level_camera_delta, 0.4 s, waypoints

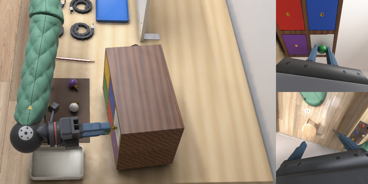R -582 822 759, 0 100 0, 79 0 61, 110. L 21 1057 664, 98 0 18, 4 -97 -22, 29. Camera 1222, 8 80 60, 99 -10 0

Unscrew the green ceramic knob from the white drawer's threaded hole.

R500500500500500500500 L501500499391500480497
